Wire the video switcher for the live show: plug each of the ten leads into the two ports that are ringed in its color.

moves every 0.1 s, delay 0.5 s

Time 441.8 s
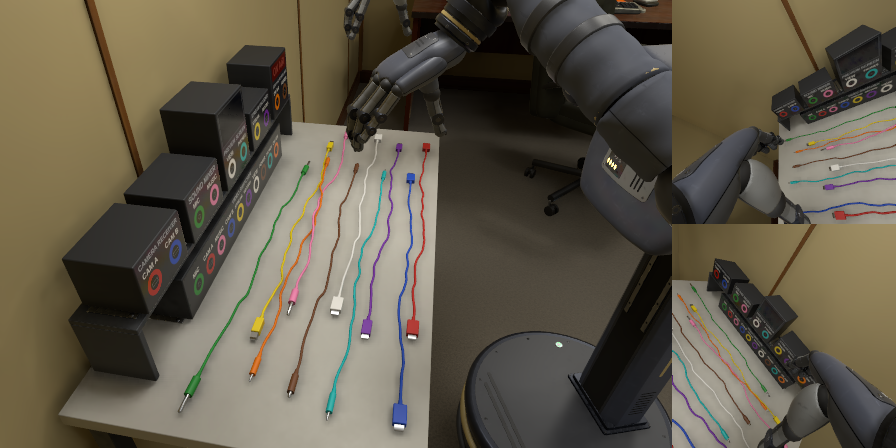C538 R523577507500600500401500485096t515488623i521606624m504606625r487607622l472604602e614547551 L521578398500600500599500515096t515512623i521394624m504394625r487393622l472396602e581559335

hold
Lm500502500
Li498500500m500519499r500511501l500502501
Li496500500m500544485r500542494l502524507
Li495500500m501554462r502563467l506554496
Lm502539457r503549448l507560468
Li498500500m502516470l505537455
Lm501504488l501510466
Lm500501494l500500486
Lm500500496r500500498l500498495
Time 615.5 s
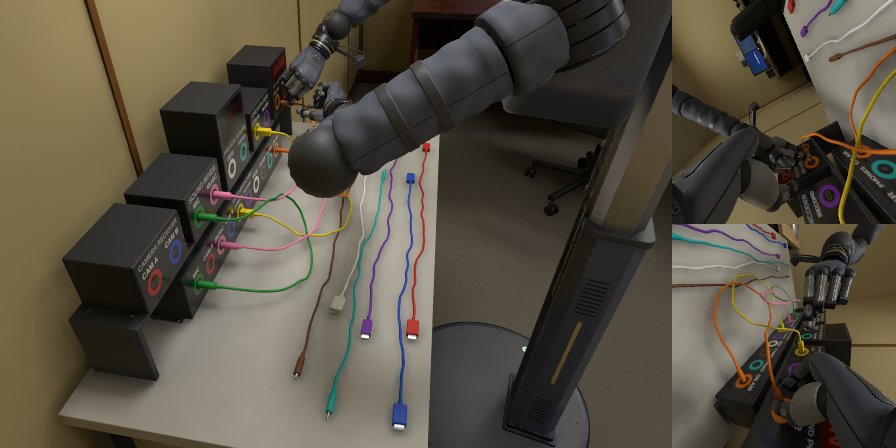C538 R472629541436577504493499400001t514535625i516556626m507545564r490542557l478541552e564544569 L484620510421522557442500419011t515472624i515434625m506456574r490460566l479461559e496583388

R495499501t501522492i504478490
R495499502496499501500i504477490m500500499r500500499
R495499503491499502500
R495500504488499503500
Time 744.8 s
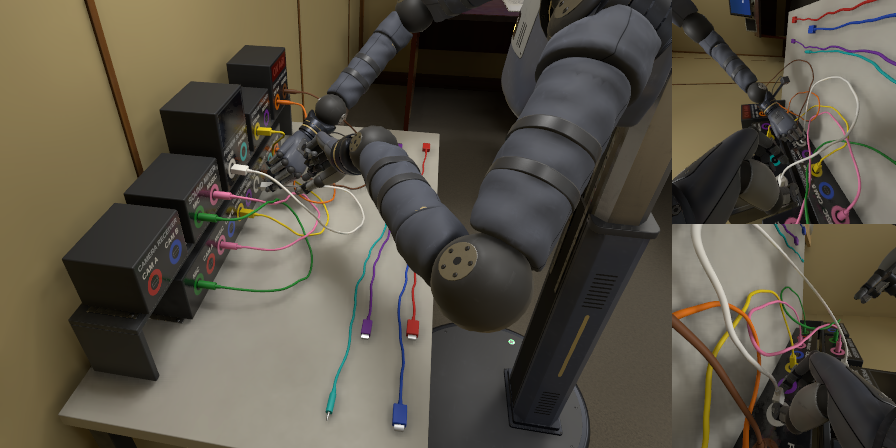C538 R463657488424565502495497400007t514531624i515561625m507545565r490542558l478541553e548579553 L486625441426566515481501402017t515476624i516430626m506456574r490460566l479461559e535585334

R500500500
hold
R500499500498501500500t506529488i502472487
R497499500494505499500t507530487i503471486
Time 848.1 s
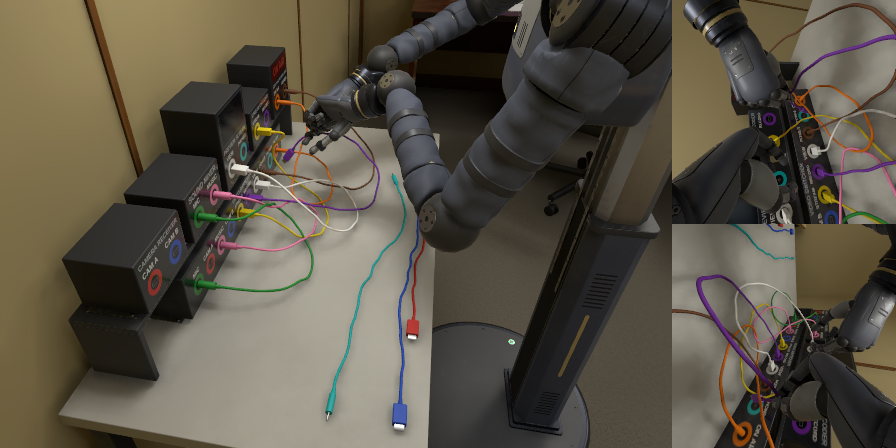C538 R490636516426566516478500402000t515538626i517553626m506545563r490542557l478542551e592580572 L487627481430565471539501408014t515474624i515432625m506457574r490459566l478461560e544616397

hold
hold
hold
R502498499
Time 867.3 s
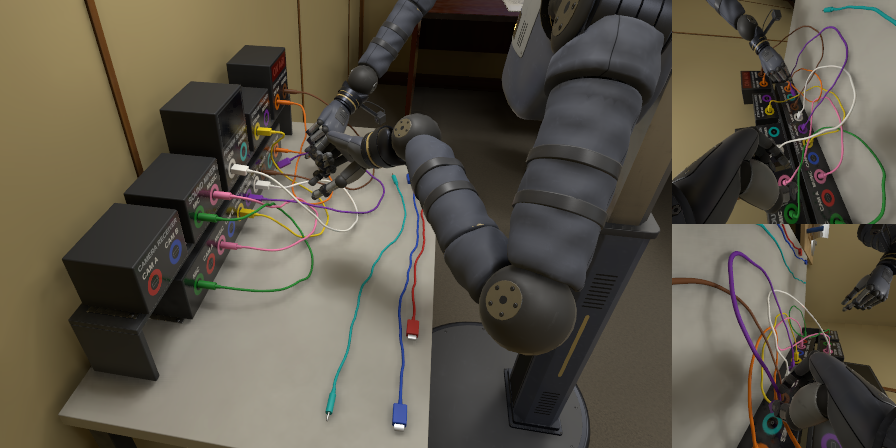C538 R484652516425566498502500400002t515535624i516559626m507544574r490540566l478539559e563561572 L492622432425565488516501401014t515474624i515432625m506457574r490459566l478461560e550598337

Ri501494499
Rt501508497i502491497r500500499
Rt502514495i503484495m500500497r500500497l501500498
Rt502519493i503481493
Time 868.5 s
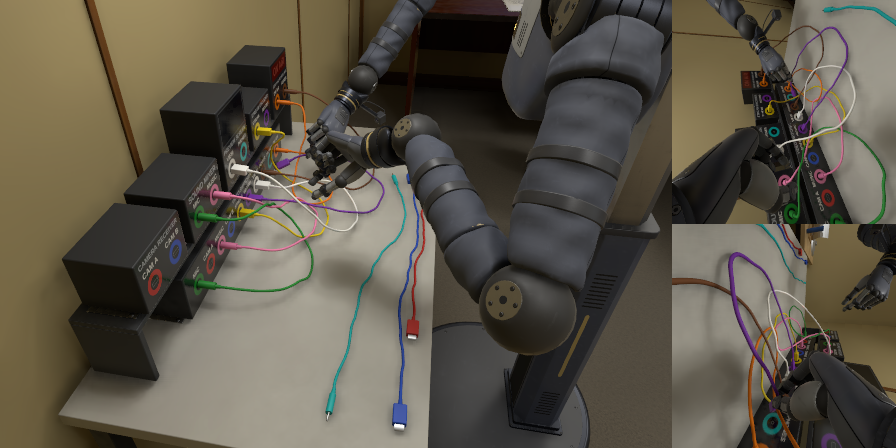C538 R484652516425566498502500400000t516539626i518554626m507544569r491540561l479540556e563561572 L492622432425565488516501401014t515474624i515432625m506457574r490459566l478461560e550598337

R506477499500504501500m500501498l500501498
R509474498500505500500r500501499
R511476496500507500500r499501499
R513481495500508500500r499501499
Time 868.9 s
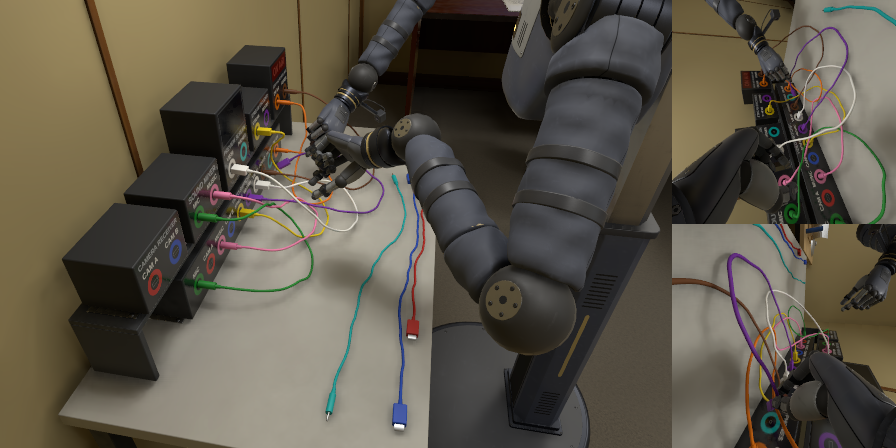C538 R484650516425566499502500400000t516539626i518554626m507544565r490540558l479541553e564560572 L492622432425565488516501401014t515474624i515432625m506457574r490459566l478461560e550598337

R515485497500508500500r500502499
R516487497500509500500
R517490497500511500500
R519493496500512501500
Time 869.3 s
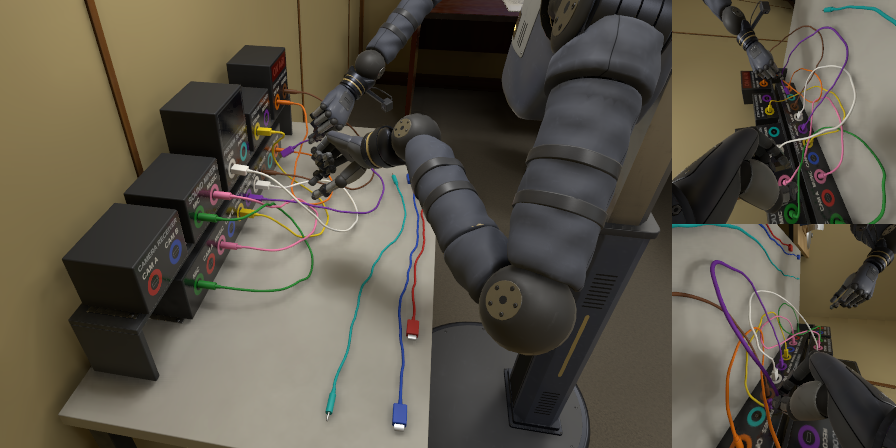C538 R487640516424565503496500400000t516539626i518554626m507545563r490541557l478542551e571558576 L492622432425565488516501401014t515474624i515432625m506457574r490459566l478461560e550598337

R522497495500514501500e531523492
R525502494500516501500
R526506492500516501500
R526511489500516500500
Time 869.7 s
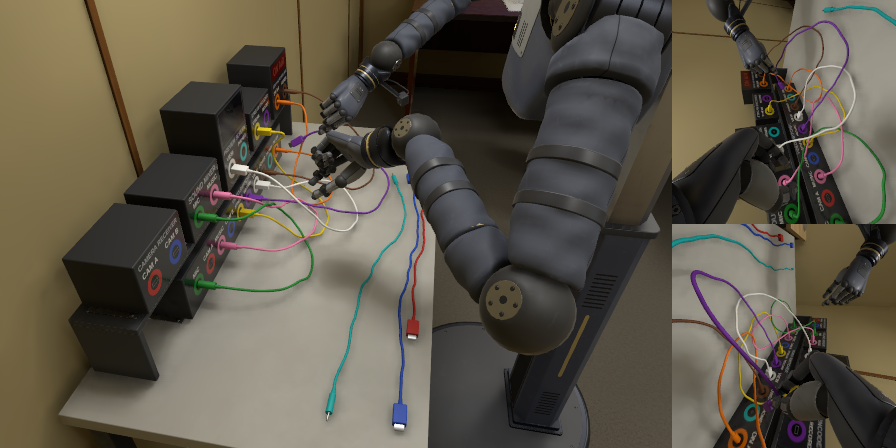C538 R494634514426566513483501401000t516539626i518554626m507545563r490543556l478542551e587567577 L492622432425565488516501401014t515474624i515432625m506457574r490459566l478461560e550598337

R524514487500515500500
R521517485500513501500
R519520484501511500500
R517521483501510500500
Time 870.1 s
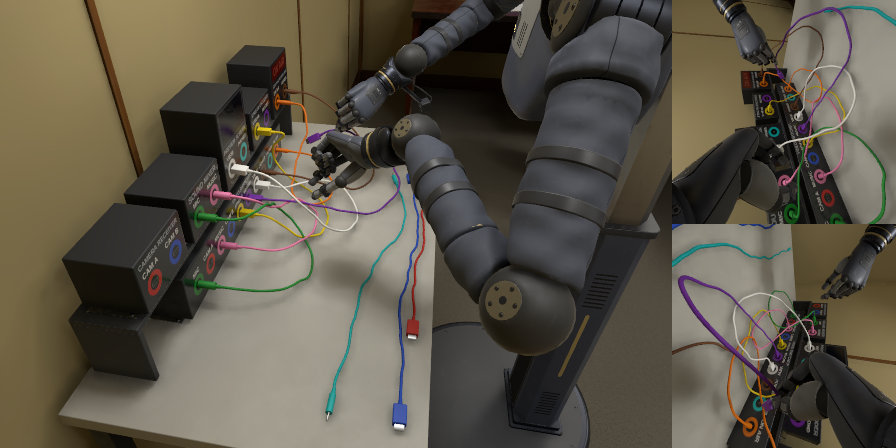C538 R504634512430566529462500407000t516539626i518554626m507545563r490543556l478542551e601577574 L492622432425565488516501401014t515474624i515432625m506457574r490459566l478461560e550598337

R516521483500510500500
R515522483500511500500
R515523484501508500500
R514523485501505500500
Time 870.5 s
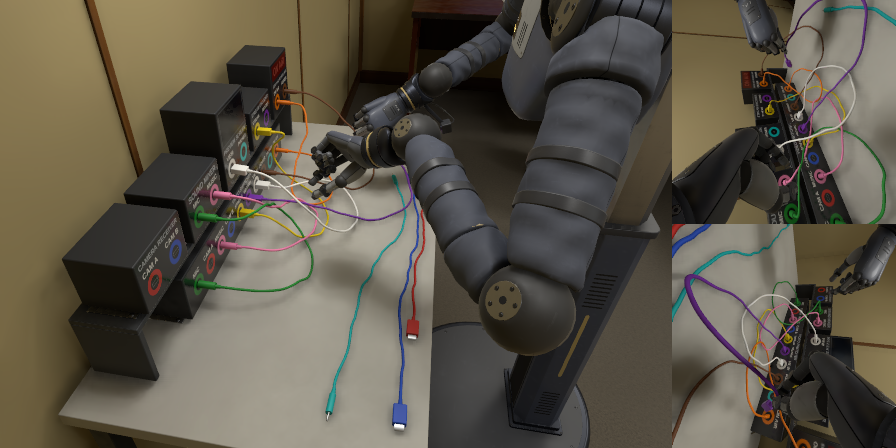C538 R514640507437566542444500417000t516539626i518554626m507545563r490543556l478542551e612591564 L492622432425565488516501401014t515474624i515432625m506457574r490459566l478461560e550598337

R511521487
R509517490500502500500
R506512493
R504508496
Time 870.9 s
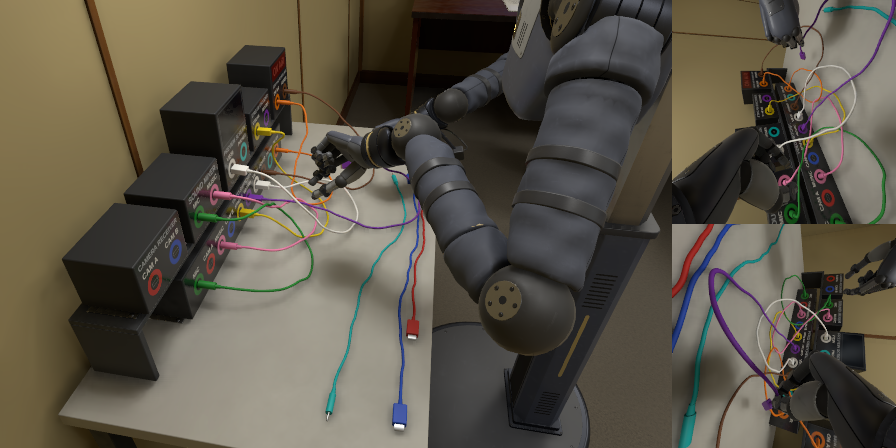C538 R521649500445566552432500427000t516539626i518554626m507545563r490543556l478542551e621603549 L492622432425565488516501401014t515474624i515432625m506457574r490459566l478461560e550598337

R502504498
hold
hold
hold
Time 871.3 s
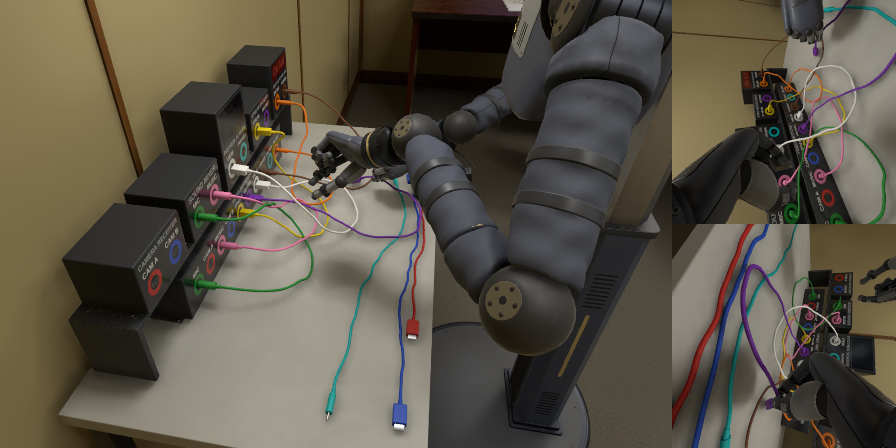C538 R526658496447565555429501430000t516539626i518554626m507545563r490543556l478542551e626607539 L492622432425565488516501401014t515474624i515432625m506457574r490459566l478461560e550598337

hold
hold
hold
R501502500499500501500
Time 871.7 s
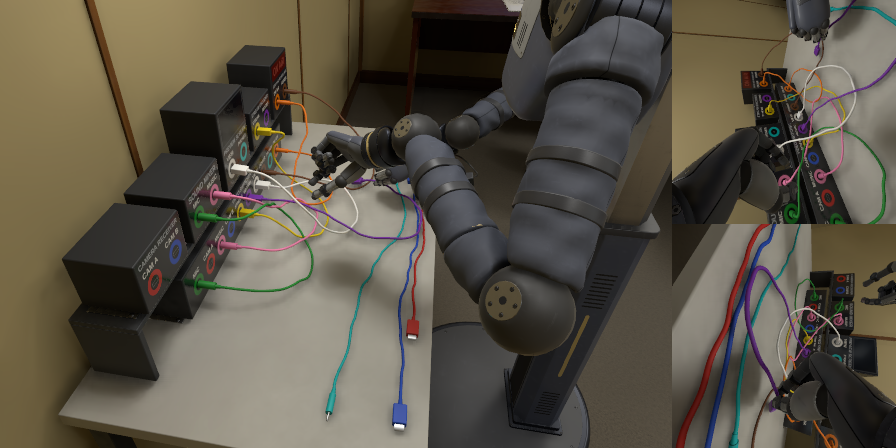C538 R527659495447565554429501430000t516539626i518554626m507545563r490543556l478542551e628608537 L492622432425565488516501401014t515474624i515432625m506457574r490459566l478461560e550598337

R502505499497499502500
R503510498496498504500
R504513498496498505500
R504511498496498504500
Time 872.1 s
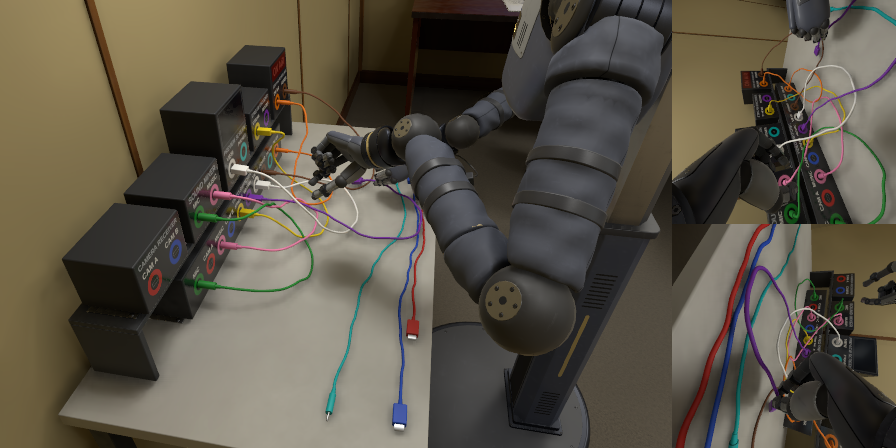C538 R527659495447565554429501430000t516539626i518554626m507545563r490543556l478542551e627608537 L492622432425565488516501401014t515474624i515432625m506457574r490459566l478461560e550598337

R503507498497499502500
R501504499
hold
hold
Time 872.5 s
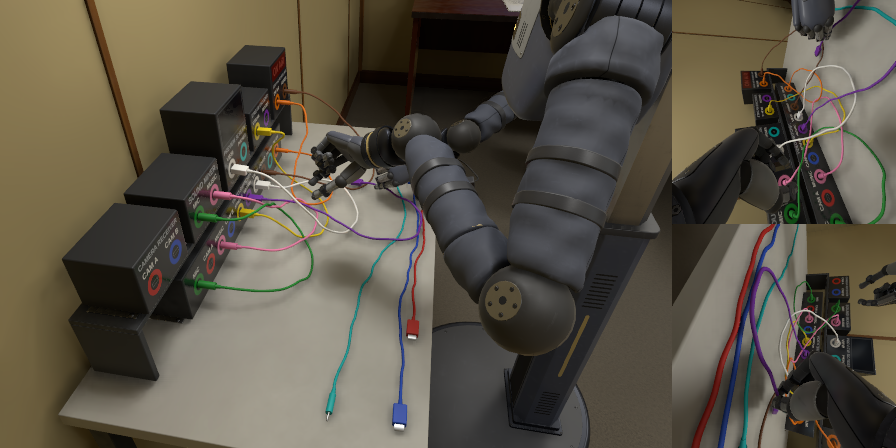C538 R527662494443565551430495429000t516539626i518554626m507545563r490543556l478542551e629607537 L492622432425565488516501401014t515474624i515432625m506457574r490459566l478461560e550598337

hold
Rt500517494i501484494r500500501l500500501
Rt499507496i499494497m500499505r500500503
Rt499496498i498504499m500500506r500498507l501498504
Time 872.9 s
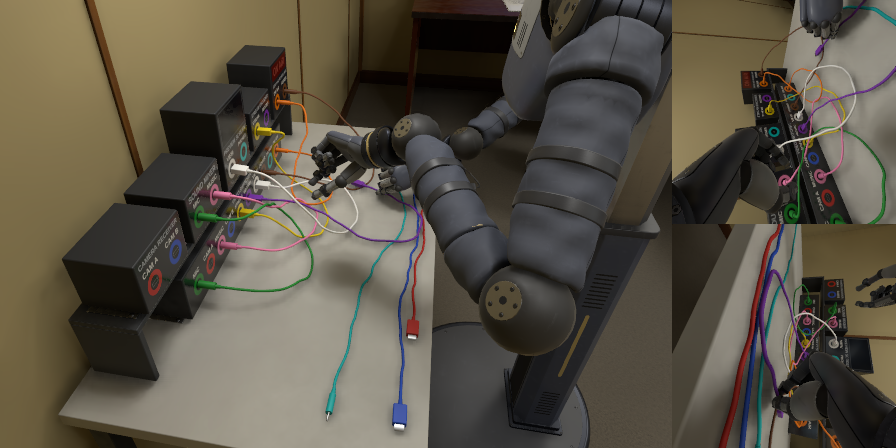C538 R528665493441565548431490428000t516539626i518554626m507545563r490543556l478542551e632607534 L492622432425565488516501401014t515474624i515432625m506457574r490459566l478461560e550598337

Rt500492499i499508499m500498508r500497508l501497507
Rt500492500i499509499r500498506
Rm500500505r500499503
Rt500499500i499502500m500500502r500500502l500500502
Rm500501502
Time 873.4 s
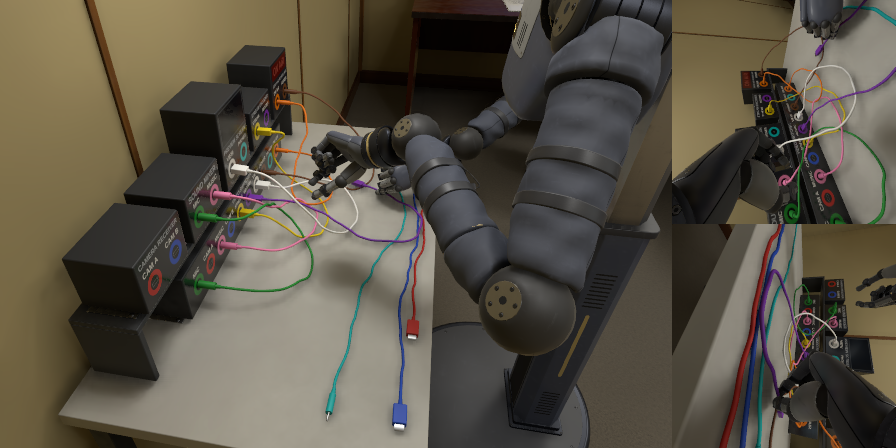C538 R528665493441565548431490428000t515539625i516555626m507544566r490543558l478542552e632607534 L492622432425565488516501401014t515474624i515432625m506457574r490459566l478461560e550598337

hold
hold
R500498500
R500495500
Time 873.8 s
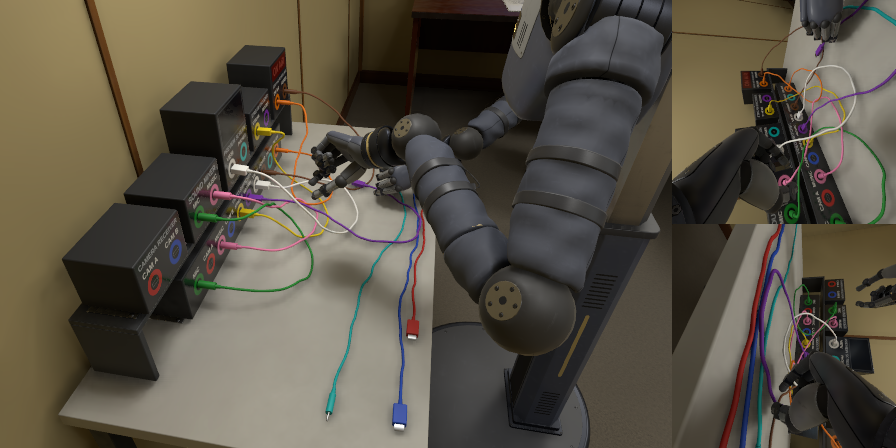C538 R528665493441565548431490428008t515531624i515563625m507543573r490540565l479539558e632607534 L492622432425565488516501401014t515474624i515432625m506457574r490459566l478461560e550598337

R498490502500499500500
R494486505
R490487509501498500500
R487492512501497499500
R487496511501497498500
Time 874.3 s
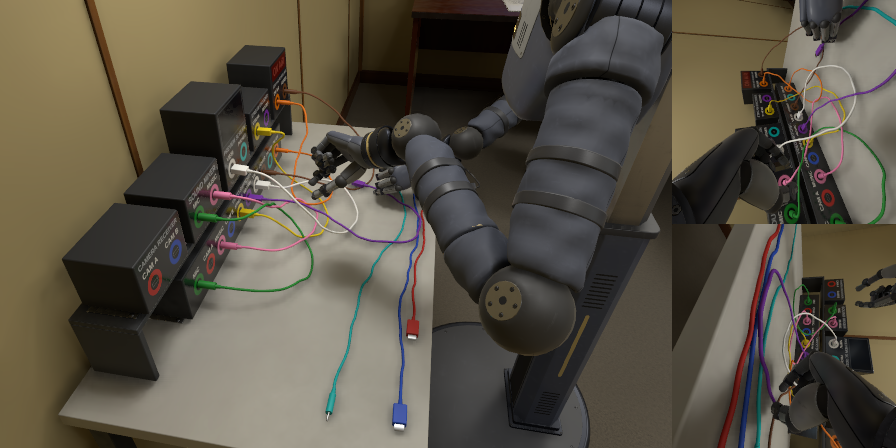C538 R528664493441565548431490428007t515531624i515563625m507544575r490540566l479539560e632607535 L492622432425565488516501401014t515474624i515432625m506457574r490459566l478461560e550598337

R490497508501498499500
R495499505501498499500
hold
hold
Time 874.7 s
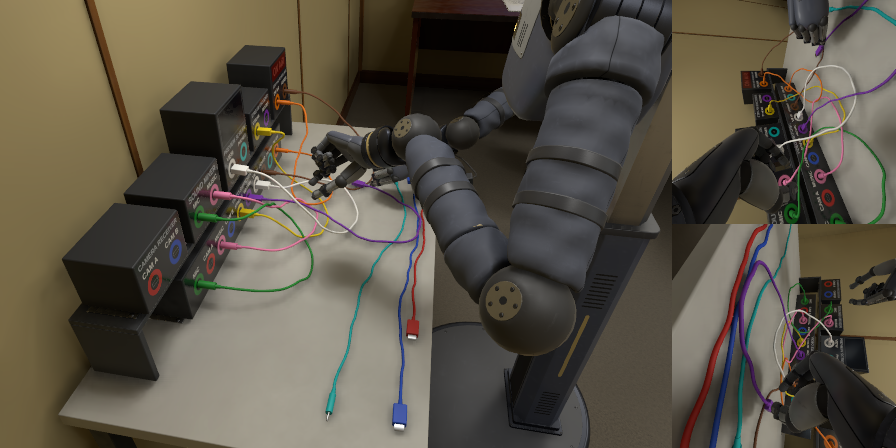C538 R525659496440565547433491426007t515531624i515563625m507544575r490540566l479539560e630605539 L492622432425565488516501401014t515474624i515432625m506457574r490459566l478461560e550598337

hold
R500501500500498500500
R500503501500496500500
R499505503501491500500
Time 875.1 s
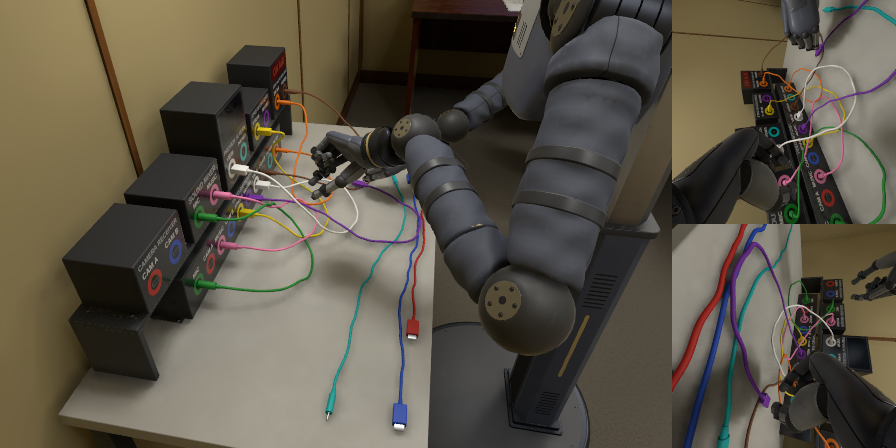C538 R522659499440565546435494424007t515531624i515563625m507544575r490540566l479539560e625604545 L492622432425565488516501401014t515474624i515432625m506457574r490459566l478461560e550598337

R499508504501488500500
R499512505500489500500
R499514504500493500500
R499512502500496500500
R499508500
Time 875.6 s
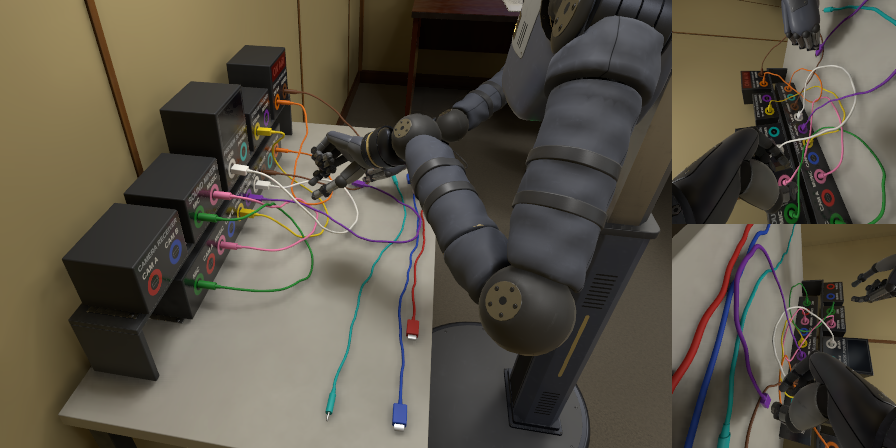C538 R522659499438565544438494422007t515531624i515563625m507544575r490540566l479539560e624603546 L492622432425565488516501401014t515474624i515432625m506457574r490459566l478461560e550598337

R499504500
R500502500
hold
hold
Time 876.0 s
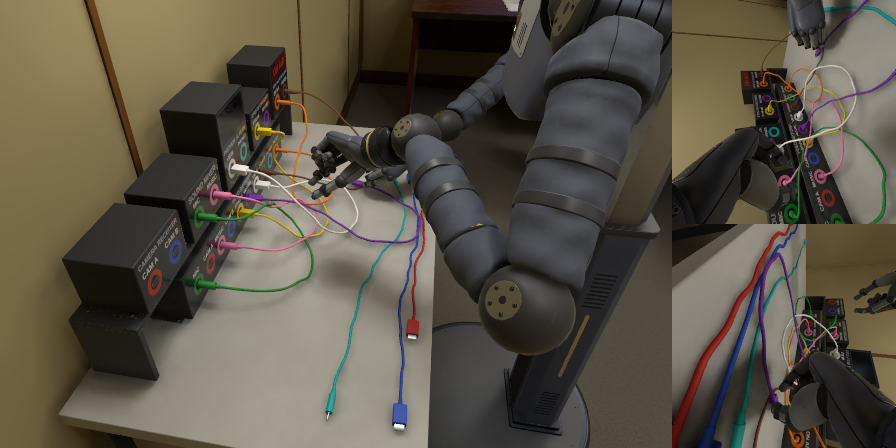C538 R521664501433565535450494414007t515531624i515563625m507544575r490540566l479539560e622601551 L492622432425565488516501401014t515474624i515432625m506457574r490459566l478461560e550598337

Rt500504500i500497500
R500501500t500505500i501496500
Ri501496500
Rt500504500i501496500
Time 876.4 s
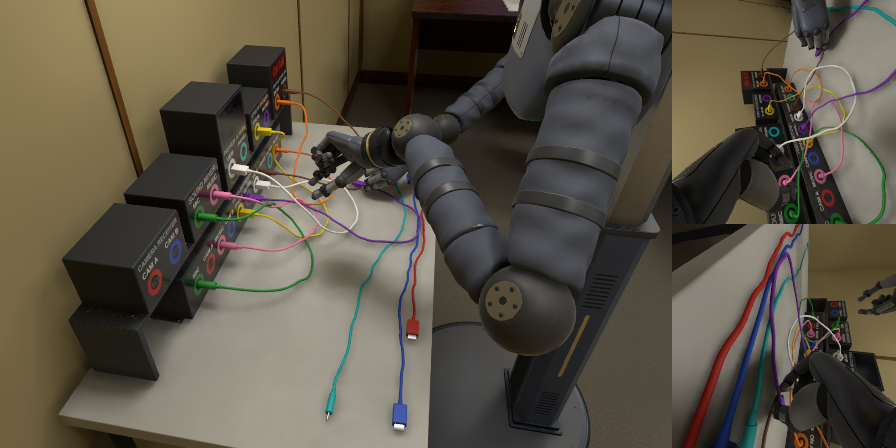C538 R521666501432565534451494413007t515531624i515563625m507544575r490540566l479539560e622601550 L492622432425565488516501401014t515474624i515432625m506457574r490459566l478461560e550598337

Rt500504500i500496500
Rt500504500i500496500
Rt499500500i500498500
Rt500505498i501495498m500500499r500500499l500500499
R500498500t500508498i501492498m500500497r500500497l501500498
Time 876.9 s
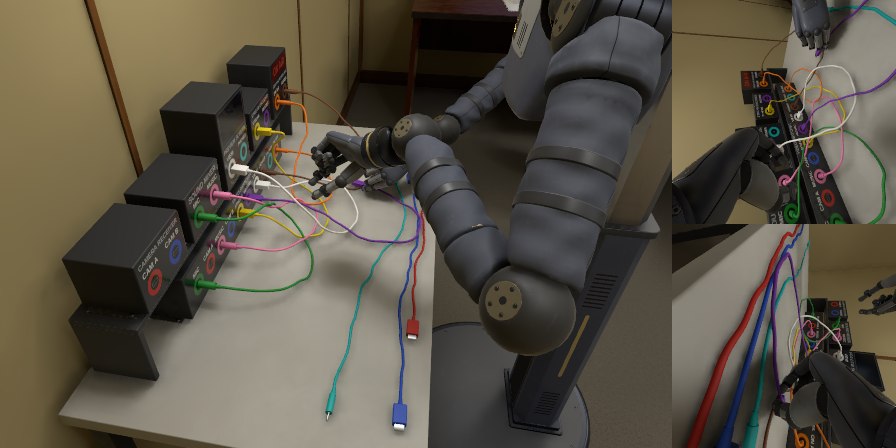C538 R521667501432565534451494413001t515536624i516559625m507544575r490540566l479539560e622602550 L492622432425565488516501401014t515474624i515432625m506457574r490459566l478461560e550598337

R500496499t501507498i501494498l501500497
R500494498m500500497r500500497
R500492498t501507498i501494498m500500497r500500497l500500498
R499489498m500500497r500500497l500501498
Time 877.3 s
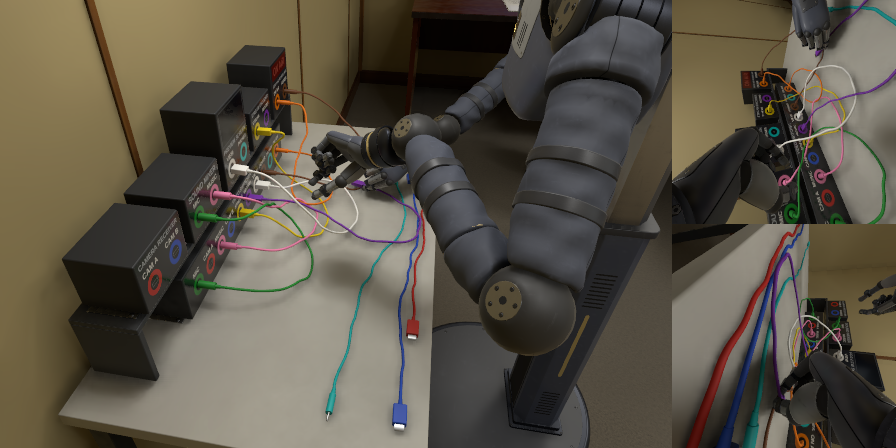C538 R521667501432565534451494413000t515537625i516557626m507544575r490540566l479539560e622602550 L492622432425565488516501401014t515474624i515432625m506457574r490459566l478461560e550598337

R499488497i501493498m500500497
R499490498t500507498m500500497r500501498l500501498
R500492498t500508498m500500497
Rr499501498
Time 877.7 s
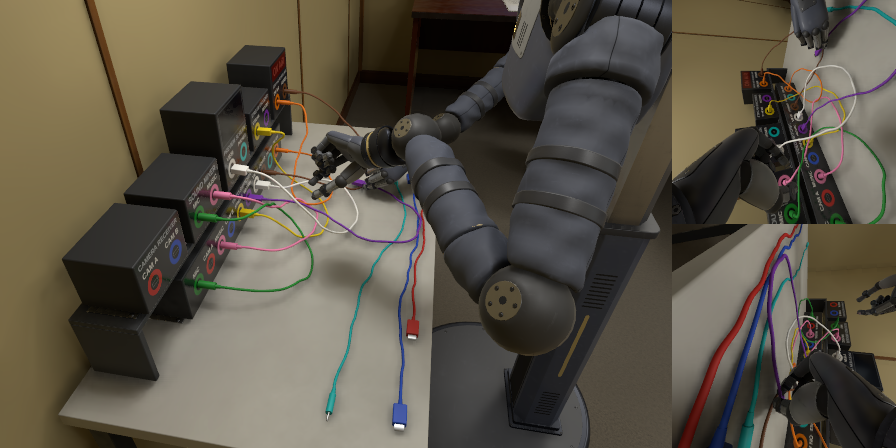C538 R521665500432565534451494413000t515538625i516556626m507544571r490540563l479539557e621601551 L492622432425565488516501401014t515474624i515432625m506457574r490459566l478461560e550598337

Ri501492497l500501499
R500500500t500509497m500500499r500501498
Rt501509497l500501499
R499499500t501511496i502489496m500501499r500501499
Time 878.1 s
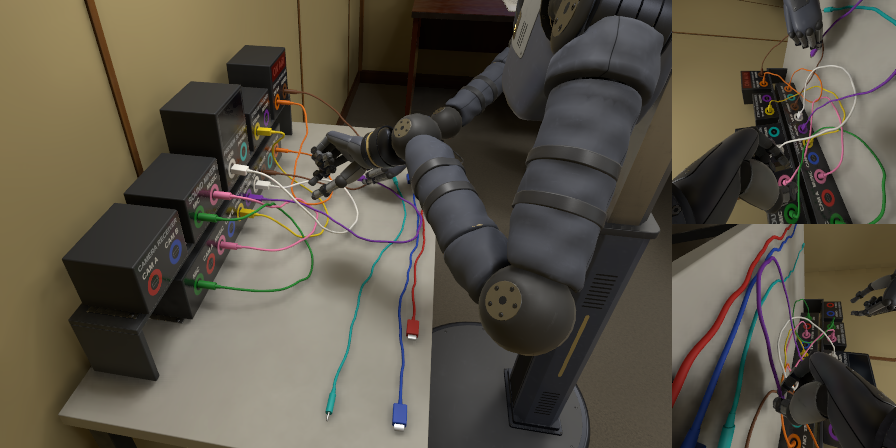C538 R520661499432565534451494413000t515538625i516556626m507544568r490540560l479540554e620599553 L492622432425565488516501401014t515474624i515432625m506457574r490459566l478461560e550598337

R498495502t501513496i502487496m500501498r500501499l500500499 L500500502
R496490504500499500500t501513495i502486495 L499500505
R492481507500497500500t501514495r500501499l500500499 L497501509
R487472509500496500500 L496501514
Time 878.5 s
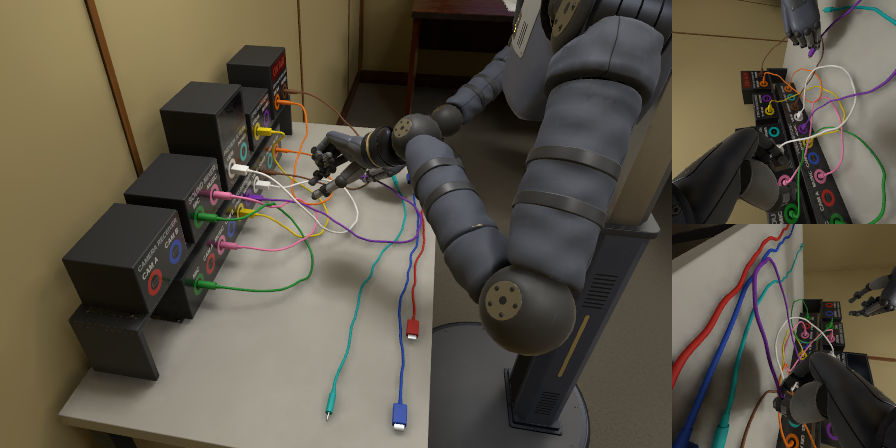C538 R520660499432565534451494413000t515539625i516556626m507544566r490541558l478541553e620599553 L492622432425565488516501401014t515474624i515432625m506457574r490459566l478461560e550598337

R484468511499495500500t501515495i502486495m500500499 L494501519
R482468512499495501500i503485494 L493501523
R480469513499494501500 L494502524500499500500
R477470513499492501500t502516494 L494501524500499500500
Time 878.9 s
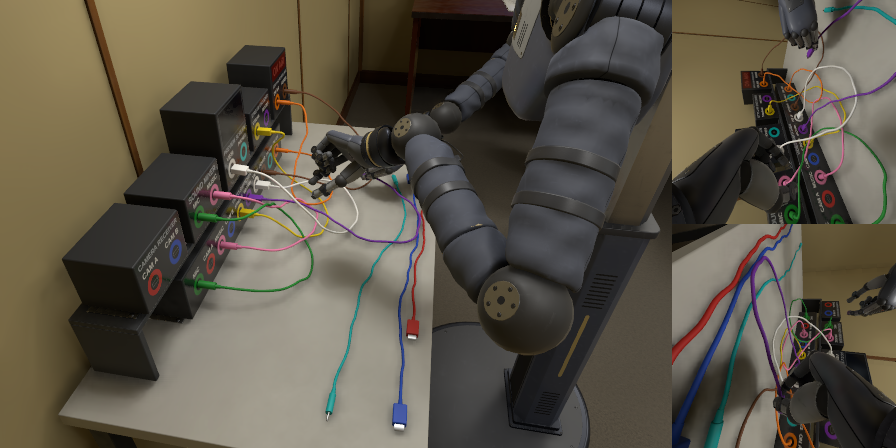C538 R520657500432565534451494413000t515539625i516555626m507545564r490543557l478541552e619598555 L492622433425565488516501401014t515474624i515432625m506457574r490459566l478461560e549599338

R474472512499491501500i502484494 L493501524
R473474512500491501500t501517494 L493501525
R470478512500492501500 L493502525500499500500
R467482512499493501500i503483493 L493501525
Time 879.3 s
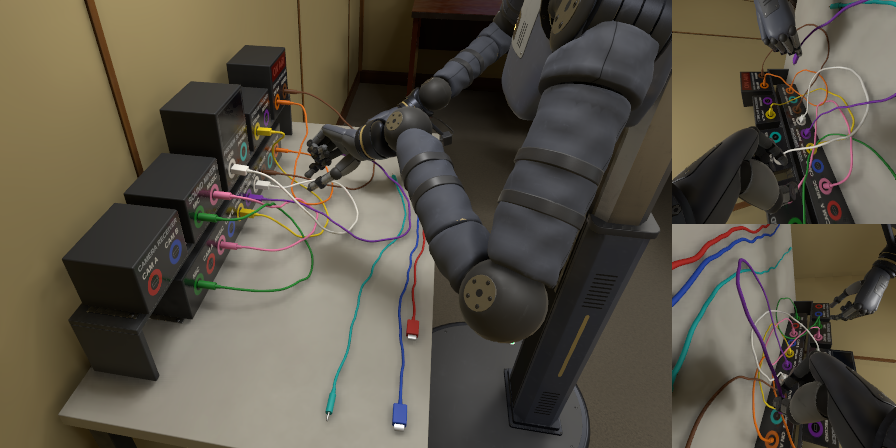C538 R513645504429565529457493410000t515539625i516555626m507545563r490543556l478541551e610588566 L489622440425565488516501401014t515474624i515432625m506457574r490459566l478461560e546604346

R464488511499495501500t502518493 L494501524
R462493510499497501500i503482493 L494501523
R463497508t502518493 L494502520500499500500
R466499507500499500500t502518493i500482492 L495501516
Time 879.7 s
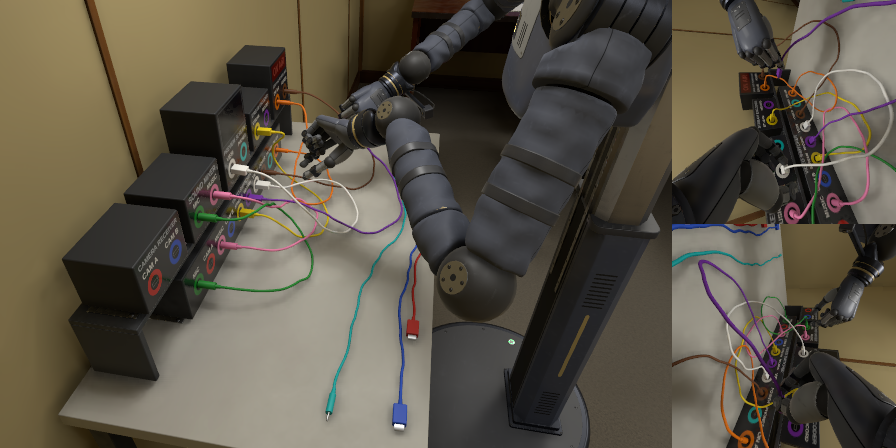C538 R502632509426564519469492405000t515539625i516555626m507545563r490543556l478541551e599576574 L486623451425565487518500402014t515474624i515432625m506457574r490459566l478461560e542608358

R474500505t503512496i497488495r500500499 L497500510
R484499503500499501500t502505498i497495497 L499500506
R493500501t504504499i499495498
hold
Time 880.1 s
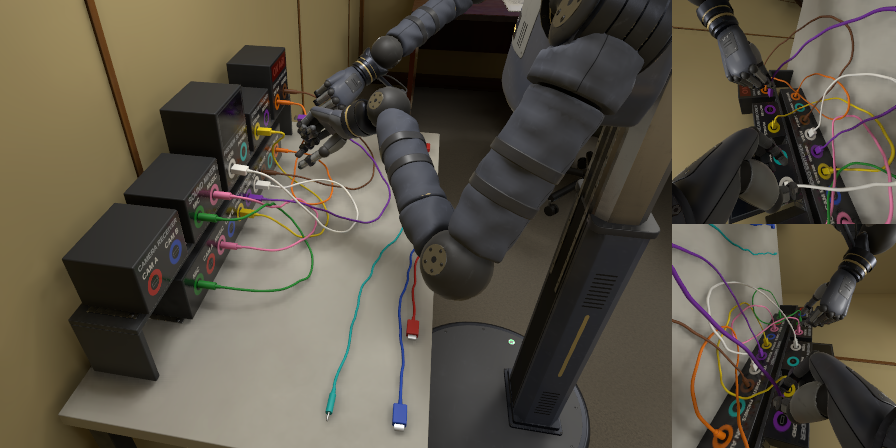C538 R487627514423563513477491403000t515540624i519555626m507545563r490543556l478541551e586568577 L483624461425565486518500402014t515474624i515432625m506457574r490459566l478461560e539611369

Rm500500501
Rr500500501
R501500499
R503499499501500499500
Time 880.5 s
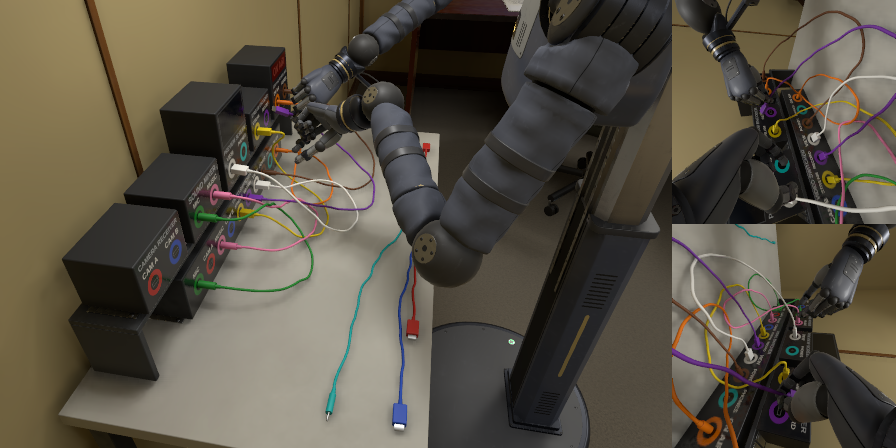C538 R476627516423563511478491403000t511544623i517551625m507545563r490543556l478541551e576564576 L482624466426565485519500402014t515474624i515432625m506457574r490459566l478461560e538612375

R506499498 L500500500
R512500497501501498500
R518500496502501497500
R524500495503502496500
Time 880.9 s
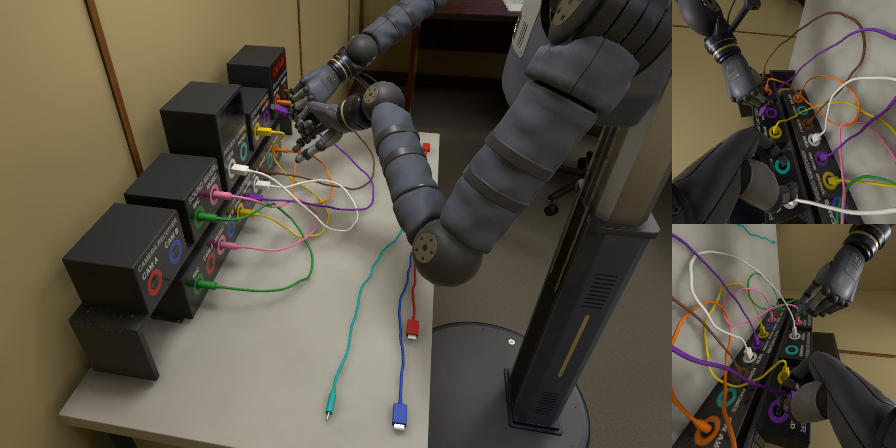C538 R475627516423562511478491403000t511543623i517551625m507545563r490543556l478541551e575564576 L482624467425565486519500402014t515474624i515432625m506457574r490459566l478461560e538612375

R529501493503502496500
R532504493503502496500
R531507492503502496500
R530512491501506497500e515511498
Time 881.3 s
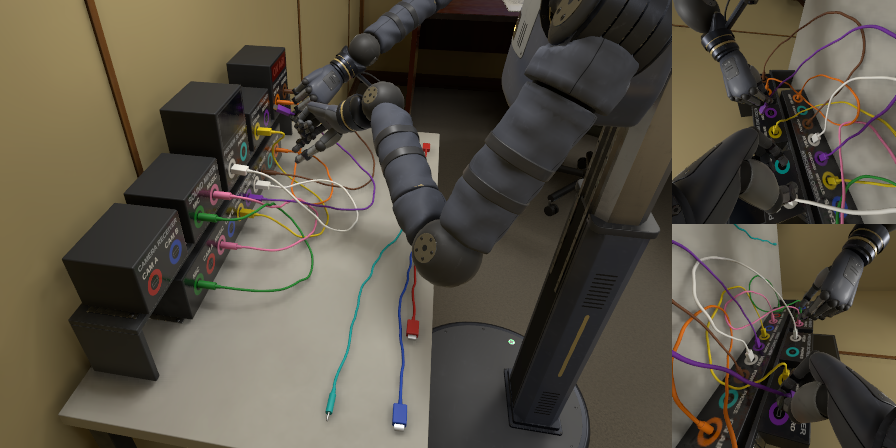C538 R478627516424564512478492403000t511543623i517551625m507545563r490543557l478541551e577564576 L482624467426565486519500402014t515474624i515432625m506457574r490459566l478461560e538612375

R528516490500510498500
R527518490500512499500
R526519489500512500500
R525520490500512501500
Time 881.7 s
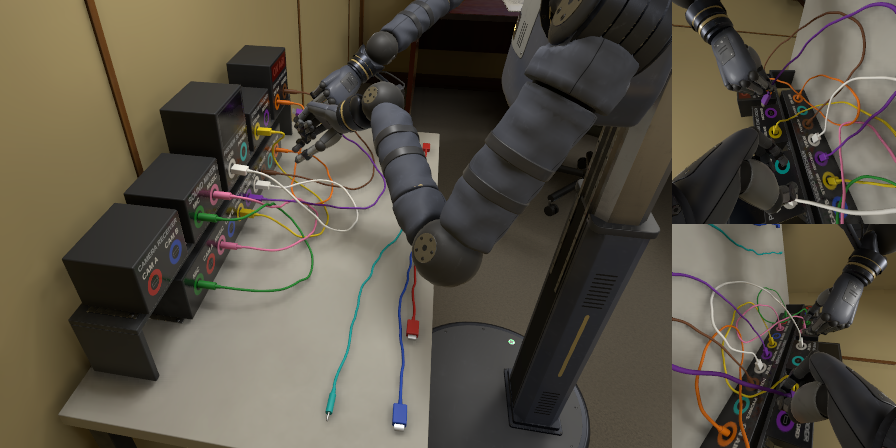C538 R490628513428567517475498403000t511543623i517551625m507545563r490543557l478541551e584565577 L482624467426565486519500402014t515474624i515432625m506457574r490459566l478461560e538612375

R524521490500512501500
R523523490500512500500
R521524490500511500500
R518527491501509500500
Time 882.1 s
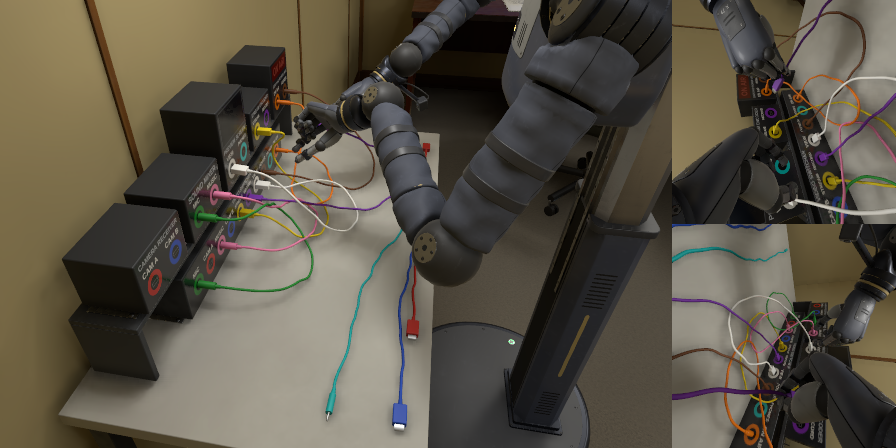C538 R502635510433570527463500407000t511543623i517551625m507545563r490543557l478541551e591572576 L482624467426565486519500402014t515474624i515432625m506457574r490459566l478461560e538612375

R516529492501507500500
R513530493500507500500
R510529494500506500500
R507525495e503513488
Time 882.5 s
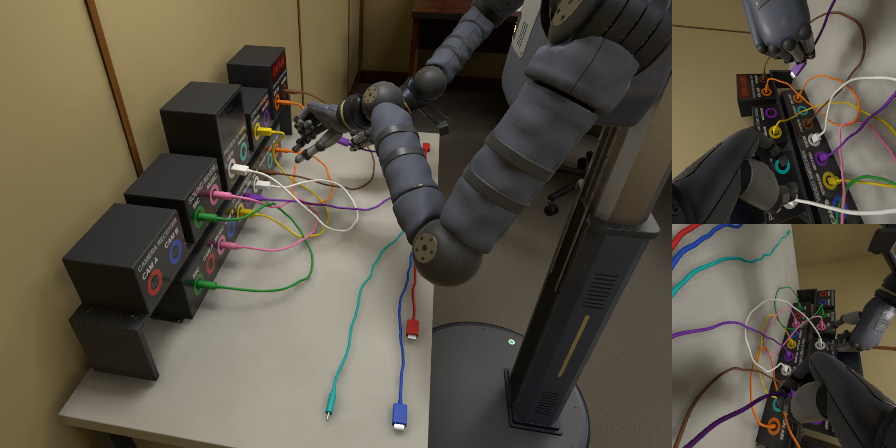C538 R513644506439569538447499415000t511543623i517551625m507545563r490543557l478541551e598583570 L482624467426565486519500402014t515474624i515432625m506457574r490459566l478461560e538612375

R504521497500501500500e500508492
R501514499
R500509500
R500504500
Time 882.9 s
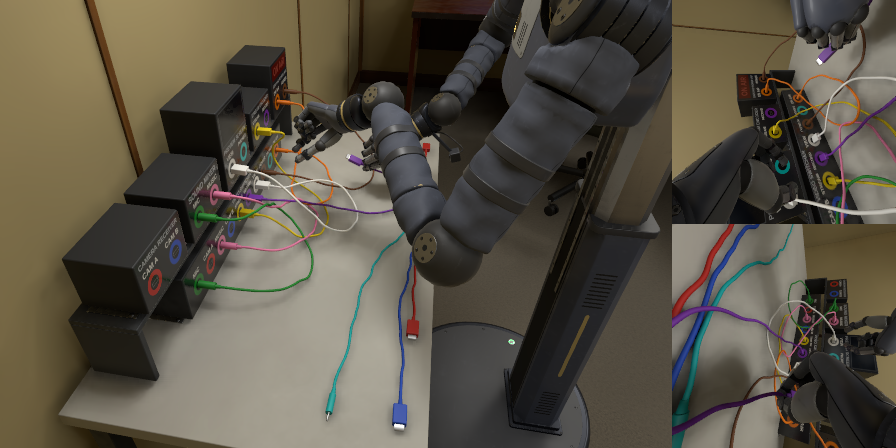C538 R520656502444569545437499423000t511543623i517551625m507545563r490543557l478541551e603594562 L482624467426565486519500402014t515474624i515432625m506457574r490459566l478461560e538612375

hold
hold
hold
R500499500495500494500
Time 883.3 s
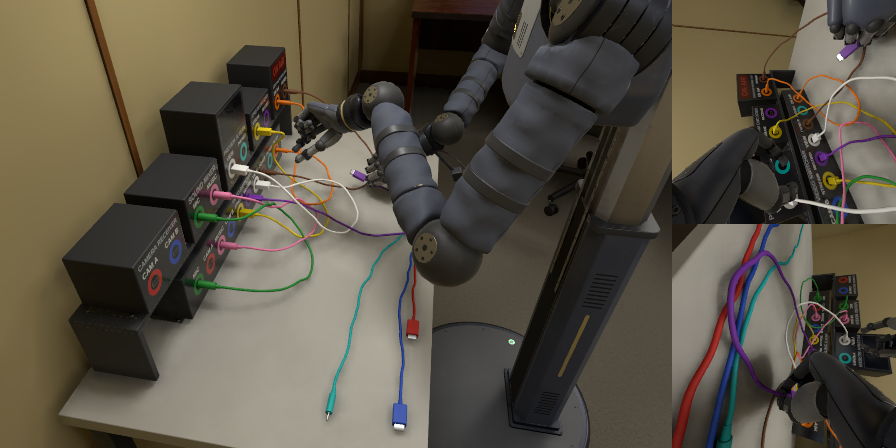C538 R522665501445569547434500425000t511543623i517551625m507545563r490543557l478541551e605598558 L482624467425565486519500402014t515474624i515432625m506457574r490459566l478461560e538612375

R500499500491500489500
R499498501489500487500t505506498
R499498501489500487500
R499499500493500492500
R500500500
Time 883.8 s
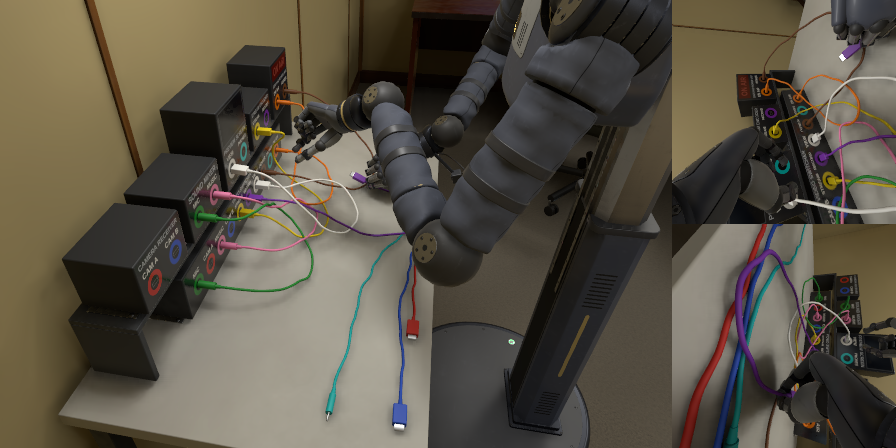C538 R522666501445569547434499425000t511543623i517551625m507545563r490543557l478541551e605598558 L482624467426565486519500402014t515474624i515432625m506457574r490459566l478461560e538612375

Rt505506499
hold
hold
Rt504501499i500499499m500500502r500499502l501500501
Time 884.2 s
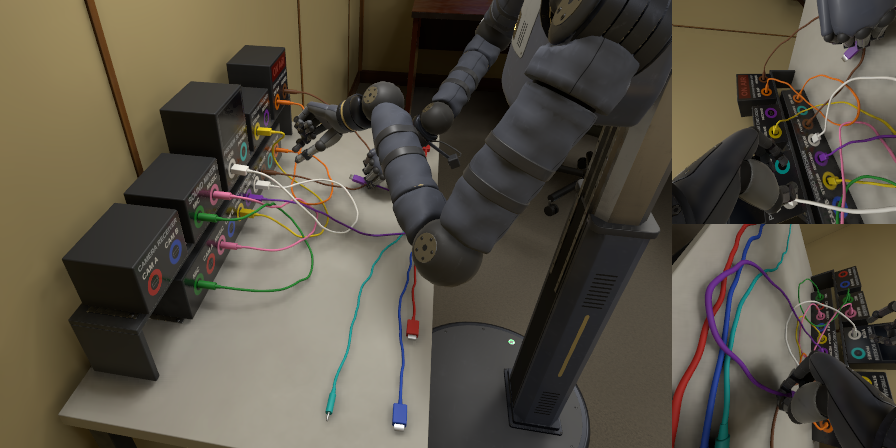C538 R522666501459584536434500425000t511543623i517551625m507545563r490543557l478541551e600593563 L482624467425565486519500402014t515474624i515432625m506457574r490459566l478461560e538612375

Rt504493500i499507500m500497505r500499504l501498505
Rt504488501i499512501m500497507r500496506
Rt502489501i498512501m499499507r500498506
Ri499507501m499501505r500499505l500500502
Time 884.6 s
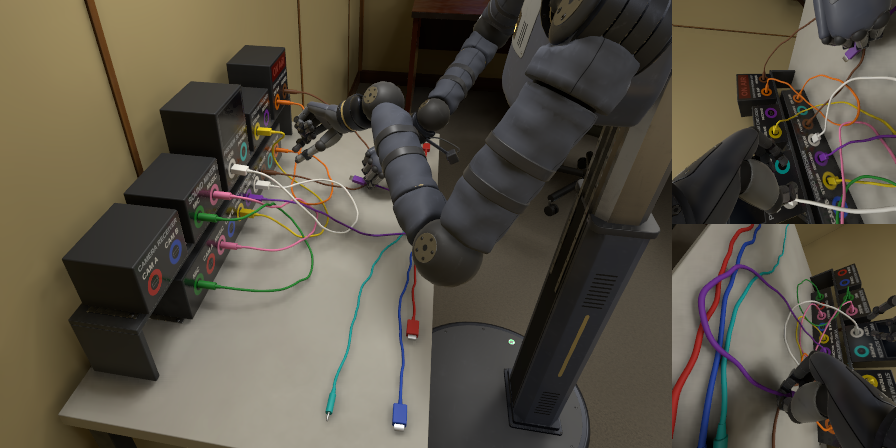C538 R523666501461585534434500425000t511543623i517551625m507545563r490543557l478541551e599593563 L482624467425565486519500402014t515474624i515432625m506457574r490459566l478461560e538612375

Rm500501503l500500502
hold
Rl500500502
hold
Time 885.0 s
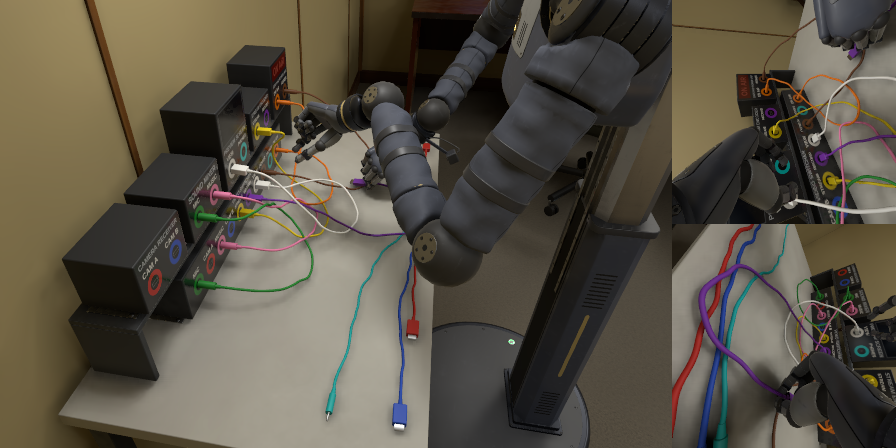C538 R523666501461585534434500425000t515537624i516557625m507542569r490541561l479540555e599593563 L482624467425565486519500402014t515474624i515432625m506457574r490459566l478461560e538612375

hold
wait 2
R500498499501499502500
R501496498502498505500
R501493498504496509500
